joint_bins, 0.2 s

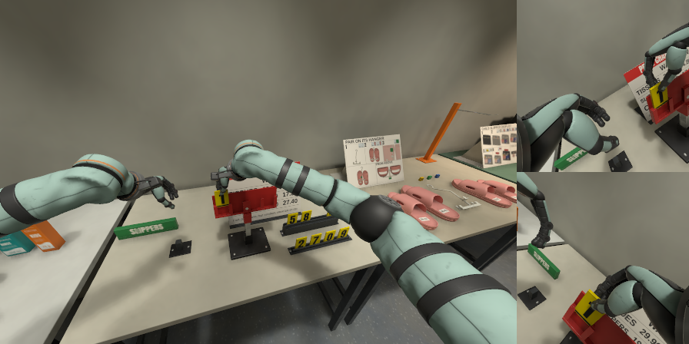R joints 85 19 -55 74 78 -75 72, 560 122 285, -2 28 -96, 91 40 10, 1, tips 13 32 105, 20 48 105, 6 45 105. L joints 59 82 -43 123 85 -79 103, 492 249 302, 15 -31 -94, -97 -25 -7, 26, tips 13 -20 105, 20 -59 105, 5 -58 105. Torso joints 325. Base. Camera 112 2 628, 86 0 -52, 0 -100 0

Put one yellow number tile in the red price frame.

128 128 128 128 128 128 128 7 128 128 128 128 128 128 128 128 128 128 128 128 128 128 128 128 82 128 128 128 128 128 128 128 128 128 128 128 128 128
